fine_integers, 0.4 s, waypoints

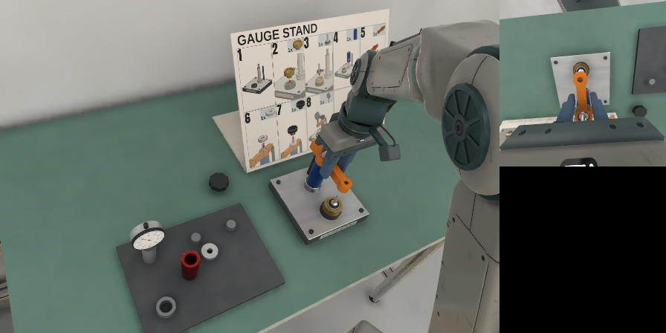R 358 -304 984, 0 0 -100, 44 90 0, 29. Base. Camera 280 222 1537, 28 -58 -77, -80 -58 15
35777,-30403,98359,7142,30583,-44,2918,0,0,0

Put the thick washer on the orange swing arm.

35759,-30310,98987,7080,30567,-145,2918,-1,-1,-2
